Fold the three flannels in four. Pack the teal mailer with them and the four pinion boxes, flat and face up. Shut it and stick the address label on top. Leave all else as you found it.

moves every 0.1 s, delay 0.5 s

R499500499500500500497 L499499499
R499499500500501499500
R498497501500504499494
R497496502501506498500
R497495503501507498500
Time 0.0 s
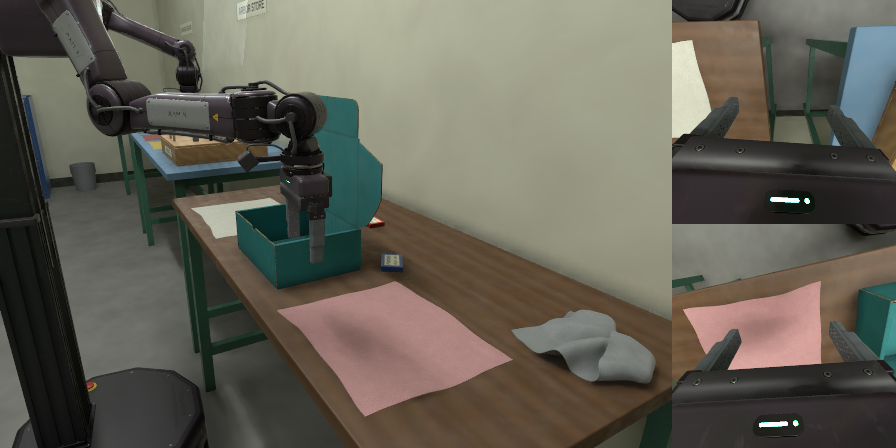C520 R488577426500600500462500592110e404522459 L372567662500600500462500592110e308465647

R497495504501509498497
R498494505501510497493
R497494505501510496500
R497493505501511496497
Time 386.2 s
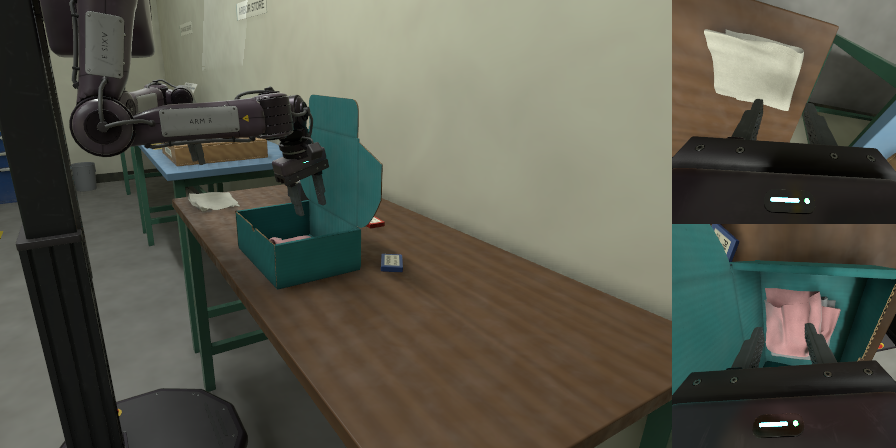C520 R487580493519597514421524443050e406528436 L384582631511598514439495579050e359530546

R497504501499501502495 L500501499500503500500
R496509500497502504490 L502502496500506501500e497500498
R495513500496502505500 L503503494500507501500e498500495
R494516500496502506485 L505503494500508501500e498500495
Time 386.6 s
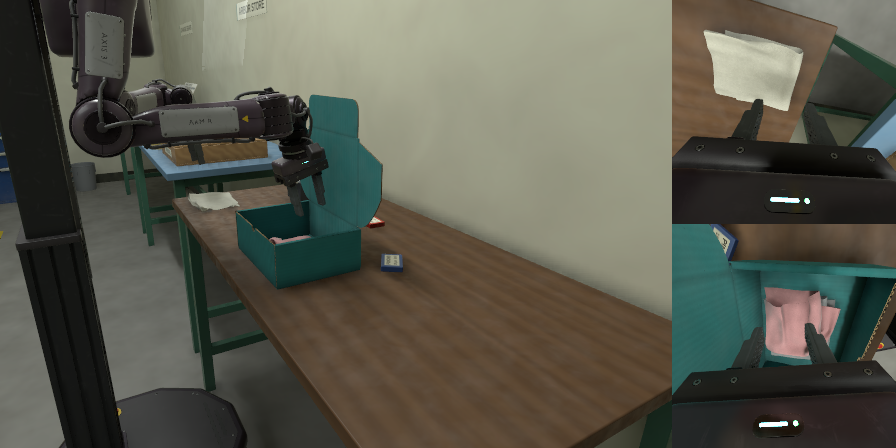C520 R487581493519597515421524443050e406528437 L384581630510598514439495579050e358530546

R493519501495503507500 L505503494501510501500
R493521501494504508490 L505504493501511501503
R492521501494504508500 L504504493500512501500
R492521502495503508495 L505505492500513501500
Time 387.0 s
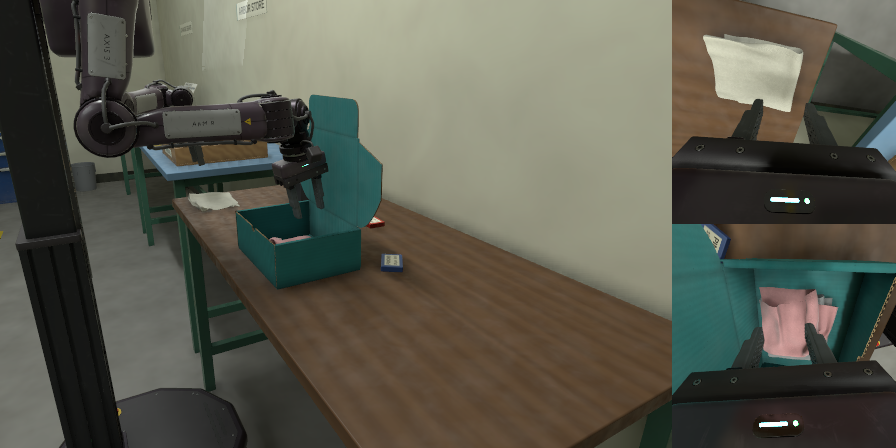C520 R486583493515598511419519444050e407528438 L385583630510599513444495583050e357530546

R494521501495503507500 L506505491500514501500
R495520500496503506495 L506505491500515501500
R495518499497502504500 L507506491501515501500
R497516500498501503500 L507506490501515502500
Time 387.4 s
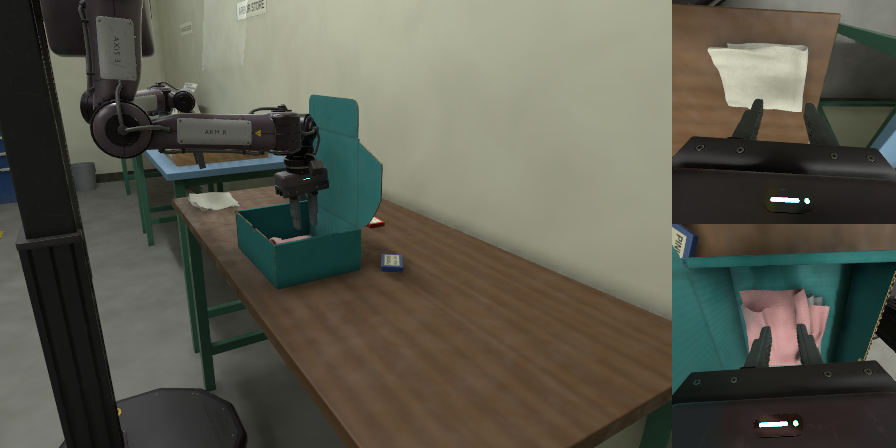C520 R483592494504600503415505447030e411529442 L387584627511599513458493590050e354529545

R498514500 L506506490500516502500
R499513500 L507507491500517501500
R500513499 L508508491501517501500
R500511499 L508508490501517502500
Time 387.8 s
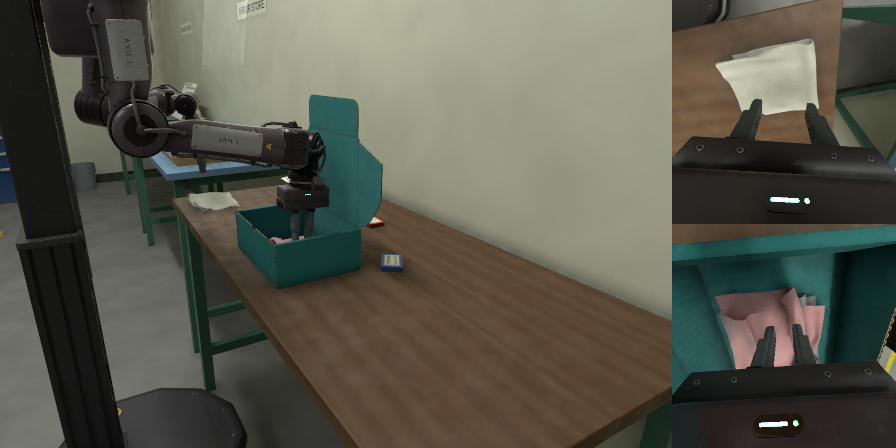C520 R481602495493600496413492451020e416530446 L390587624511599510479492597053e350529546

R500509499 L507508490500517502500
R500507498 L507508491500517502503
R499504498 L507508491501517502500
R498502499500500500505 L507508491501517501500
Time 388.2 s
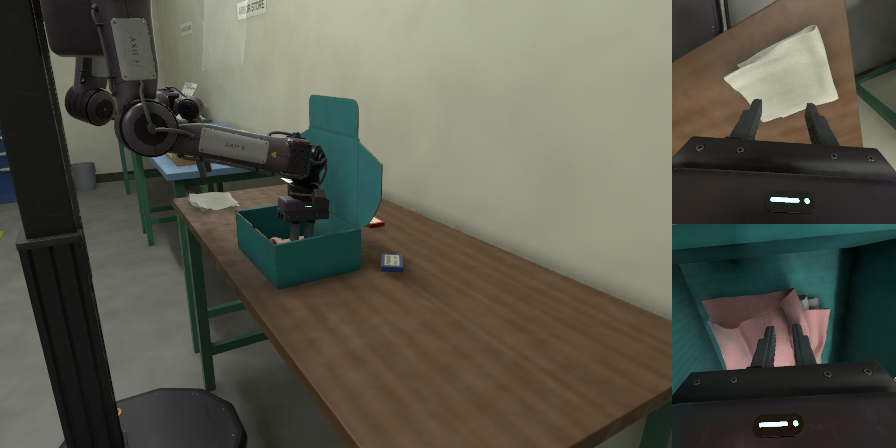C520 R480609495491599495413490452020e420529445 L393591620511599508504491600053e343528549

R497501499 L507508492500516501500
R496500498501500500510 L507509492500516502500
R496501497 L507509493501516502500
R496501498501500499510 L507509493501516501500
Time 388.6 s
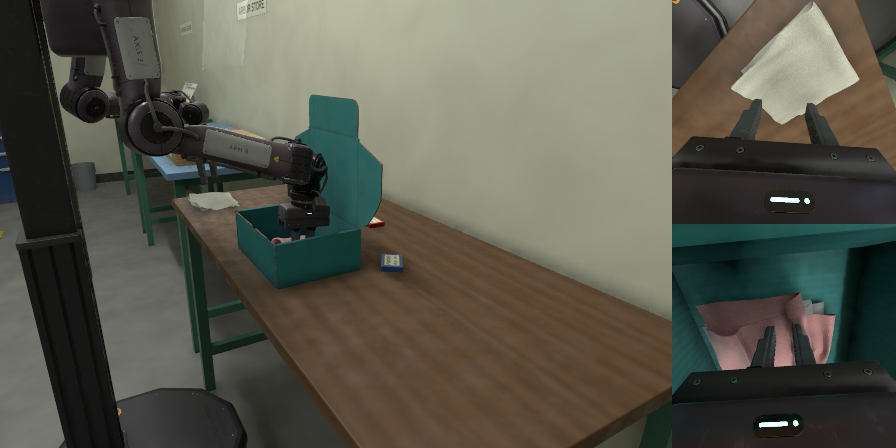C520 R481612495492600495413490452020e422529444 L397595616509599506531491595053e337526553

R496501498 L507511493500516502500
R497501498501500499505 L508512494499517503500
R497501497 L508514495499517503500
R497500497500499499505 L507515495499517503500
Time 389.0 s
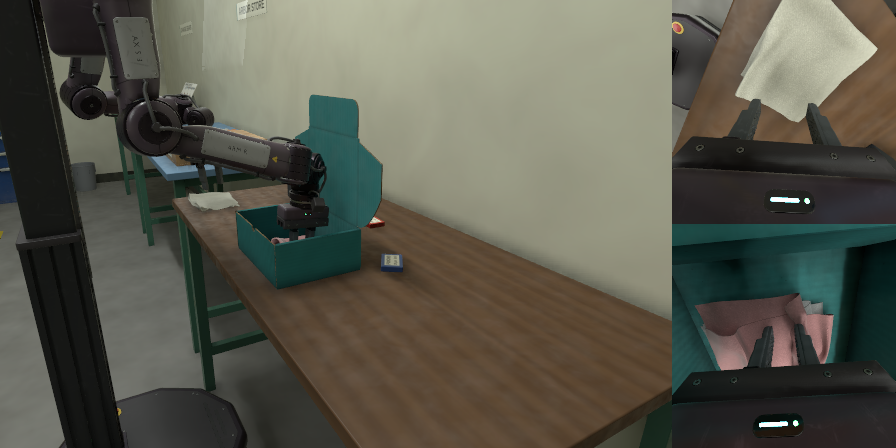C520 R480612495492600495413490452030e422529444 L400599613508600505554492584056e334524559

R496500497 L506514496499514503500
R496500498501500500505 L504513497499510502500
R496501498 L502511497500506501500
R497500498501500499505 L500509499500504501500
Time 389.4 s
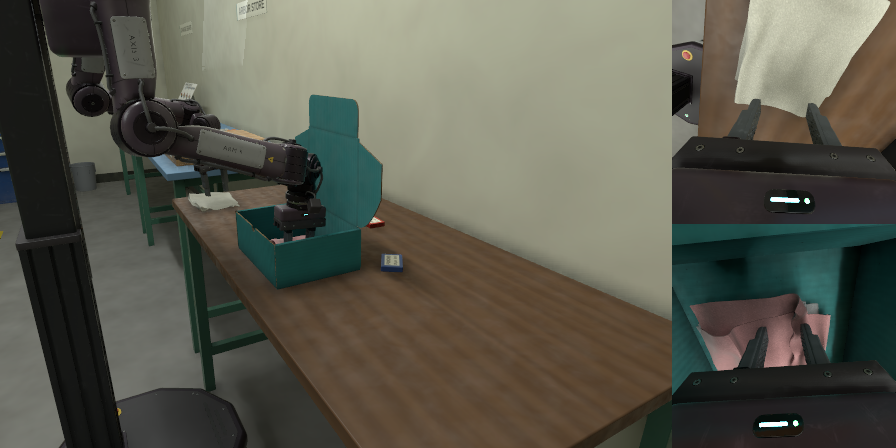C520 R479612494494600496413493452040e420529442 L403604610505600502574495567056e334523566

R496500497 L499508499
R497501498500500500505 L500507499500501500500
R497501498500500500500 L500505499500501500497
R497500498500500500506 L500504499500501500504
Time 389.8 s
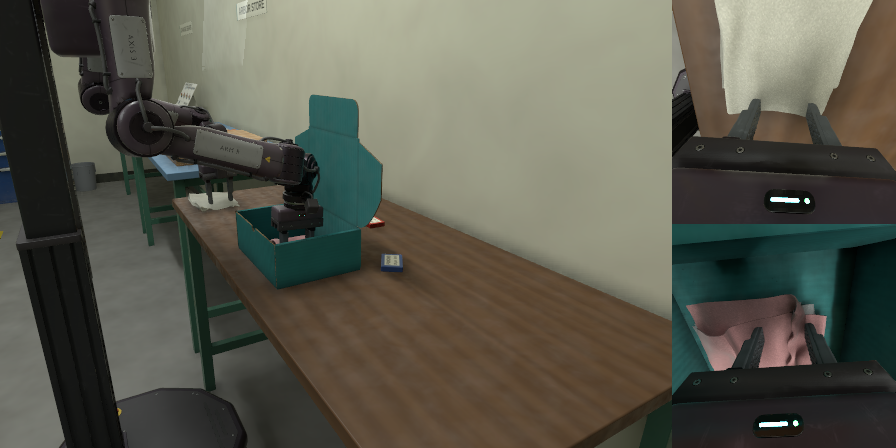C520 R478612494494600497413494451050e419529440 L406611609501600500585499552056e337522572

R497500497500500500500
R497500498500500500505 L499503499500500500490
R497501498500500500500 L499503499
R497500498 L499503499499500500497
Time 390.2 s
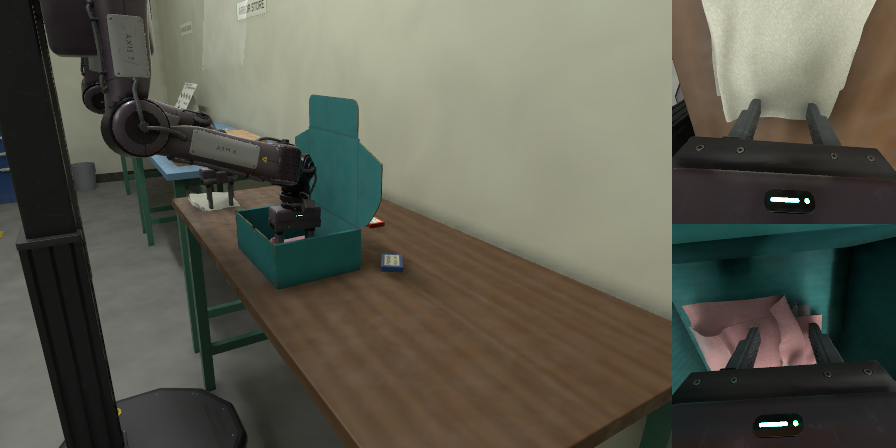C520 R476612493496600497413495451060e418529439 L406615609500600500587500549056e338522574

hold
R499500499500500500500 L498503498
L498503498500500500494
hold
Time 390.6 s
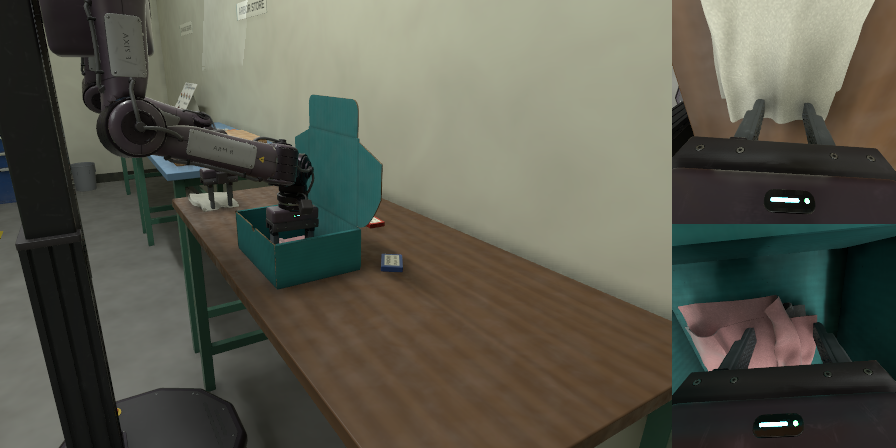C520 R475612492496600498413495452070e417529437 L406615609500600501587500549047e339522575

R499500500 L498503498500500501494
hold
L498503498499500500494
R499497500
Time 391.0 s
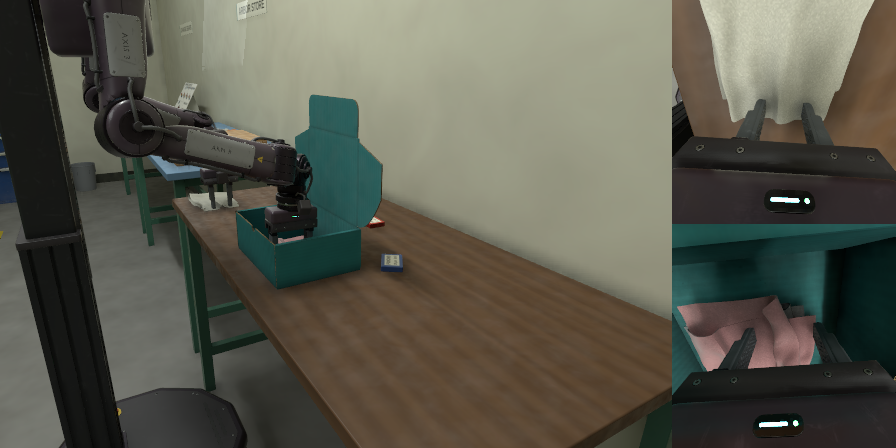C520 R475612492497600498413496451070e417528437 L406615609500600500587500549039e339522575

R500494500 L497503498500500500494
R500490500
R500488500 L497503498499500501493
R500487500
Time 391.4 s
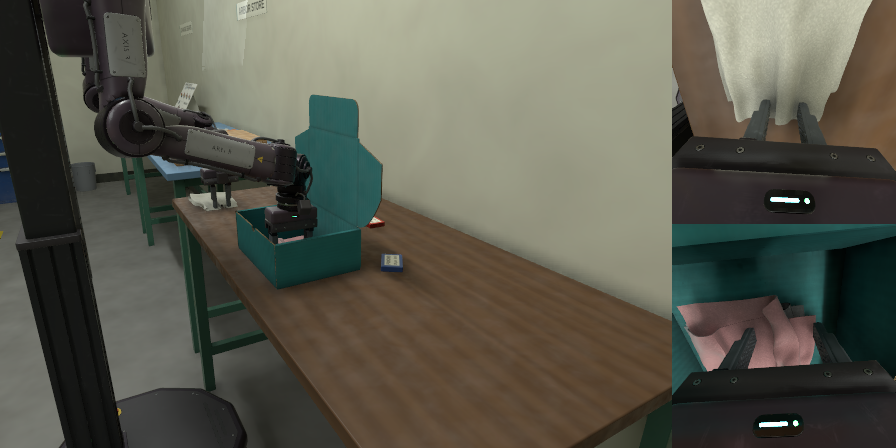C520 R475612492497600498413496452070e417528436 L406615609500600501587500548028e339522575

R501486500 L498503498500500500494
R503484500501500499500 Le501502497
R504482500501500498500 L497503498499500500495
R506479499502500496500
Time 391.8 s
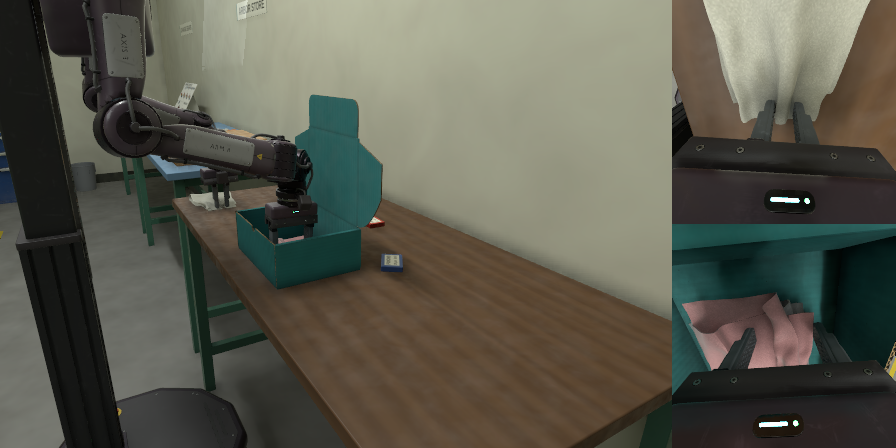C520 R475609492496600498413496452070e415529437 L406615609500600501588499548017e338522575

R507477499503500495500 L498503498500500501494
R508477499503500494500 L498503498500500501494
R509477499504500493500 L498503498500500500495
R510478498504500494500 L498503498499499500495
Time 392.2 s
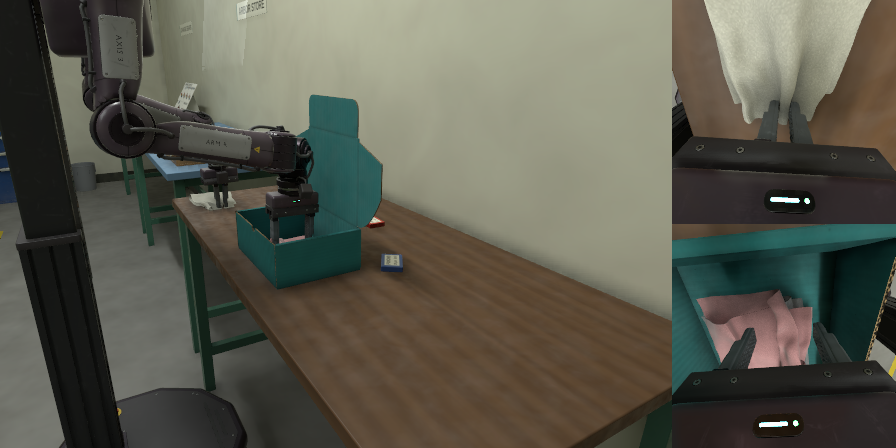C520 R476603492497600499413497452070e412529439 L406615609500600500588499548011e339522574

R509479498503500494500 L498503498499499500495
R507483499503500495500
R505487499502500496500 L498503498500500501500
R503493500501500498500
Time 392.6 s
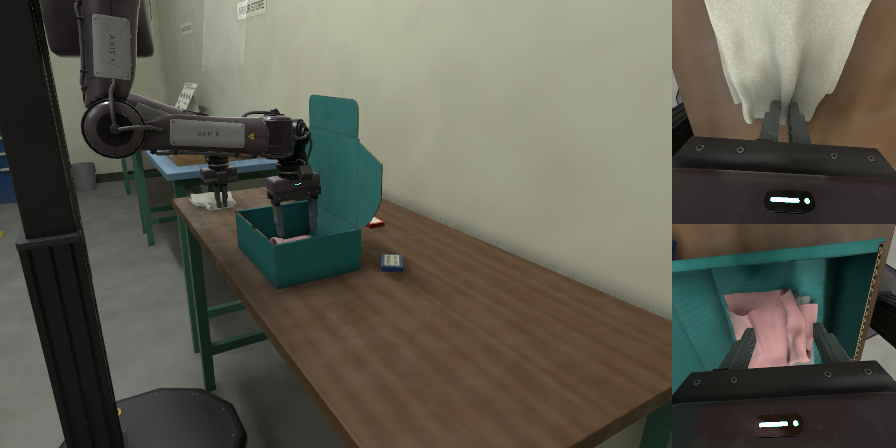C520 R480593492506600503413507451070e409529439 L406615609500600500588500548010e339522574

R501497500
hold
hold
hold
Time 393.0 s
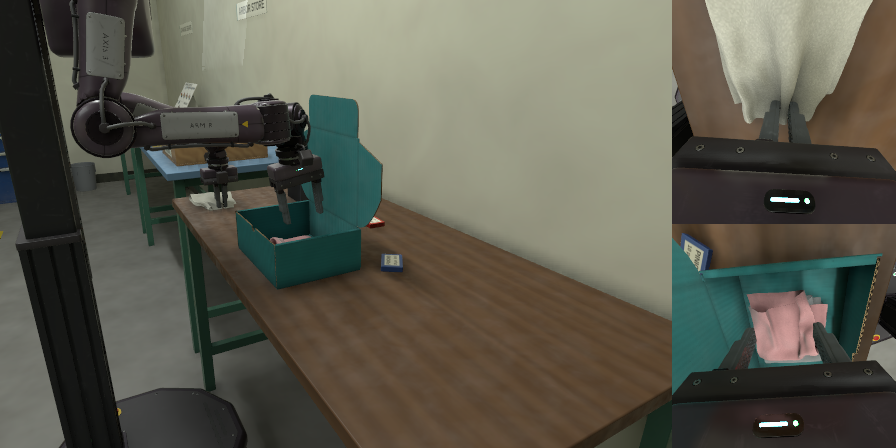C520 R483584491514599508414516452070e406528437 L406615609500600500587500549010e339522574

hold
L498502498
L498501498
L498499498
R499500499 L498497499
L498492500
L497487501500500499500
L496482503
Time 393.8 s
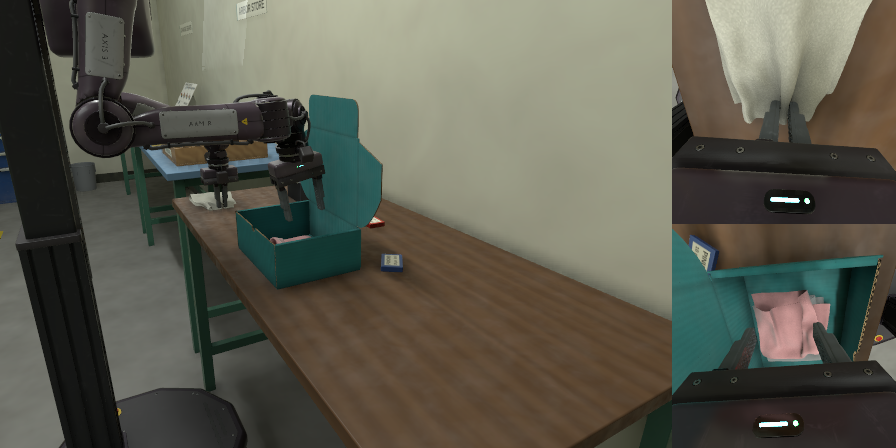C520 R484583491515599508414517452070e406528437 L406615609500600500587500549010e339522574

L496477506501500499500
L495473507501500499500
L494472508501500498500
L495473508
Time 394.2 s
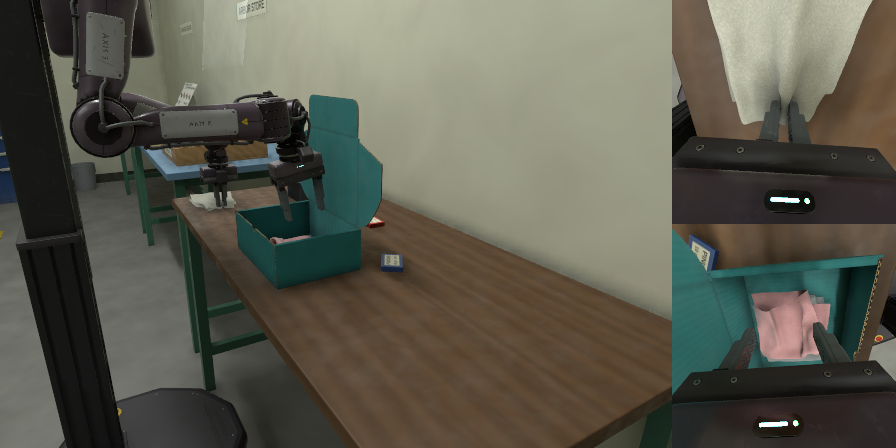C520 R484583491515599508414517452070e405528437 L406613609500600500587500549010e338522574

L495475507501500499500e505502498
L496479506e504501500
L497485504500500499500e501498507
L498491502e499497507
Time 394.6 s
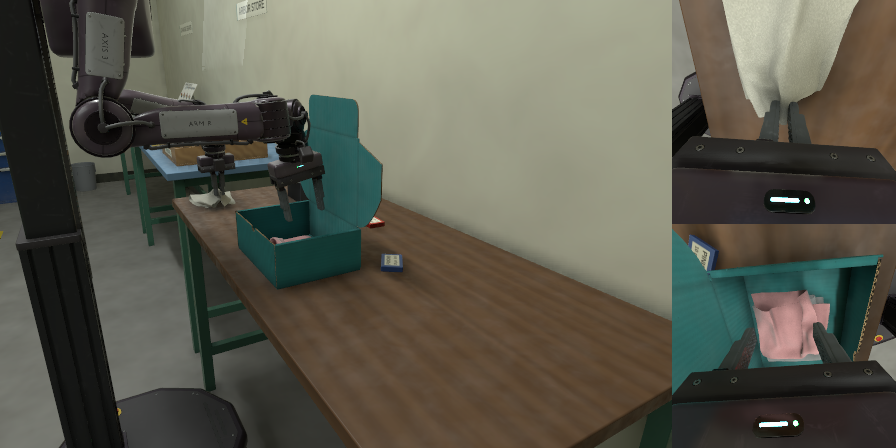C520 R484583491515599508414517452070e405528437 L404604612502600501587498549010e336522573

hold
hold
hold
hold
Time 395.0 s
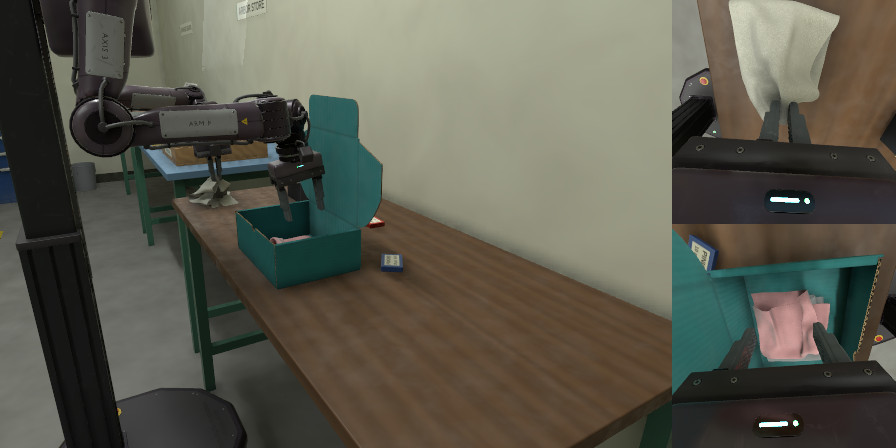C520 R484583491515599508414517452070e406528437 L402593615504600502587495548010e336522572

hold
L500500498
hold
L500499498
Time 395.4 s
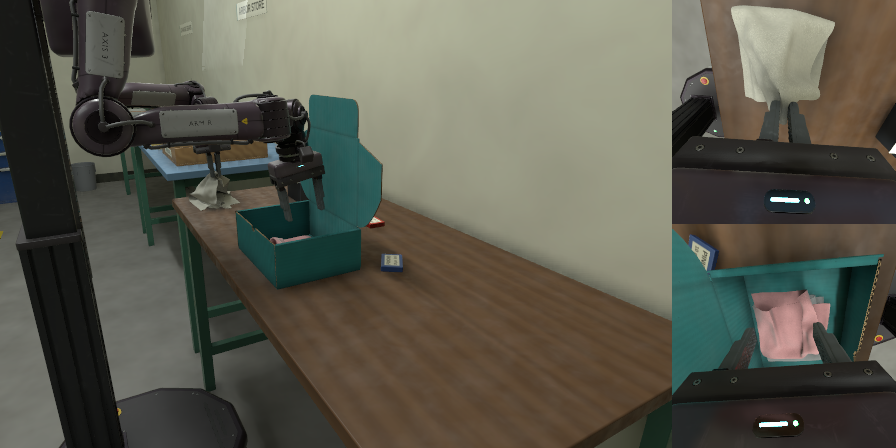C520 R484583491515599508414517452070e406528437 L402591616505600502587495548010e336521573

hold
hold
hold
L498495502501500499500
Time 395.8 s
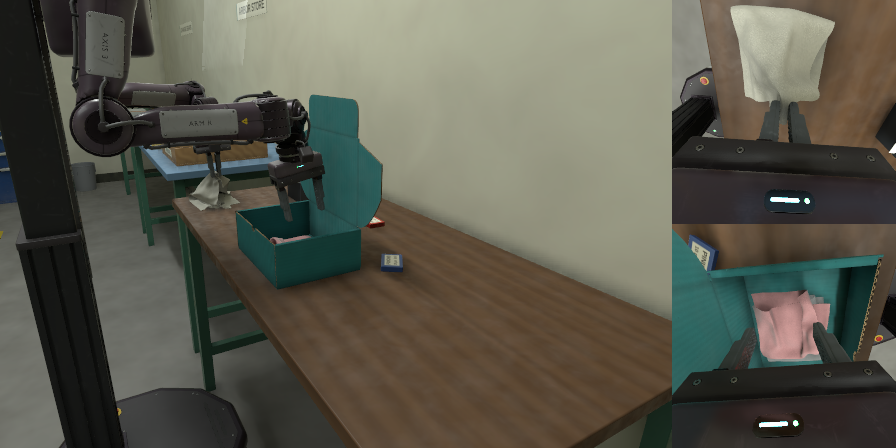C520 R484583491515599508414517452070e406528437 L402591616505600502587495548010e336521573

L496489505e493495508
L495485508501500498500e489490515
L494483511502500497500e485486517
L493480512502500497500e483484517
L493477513502500496500e483483517
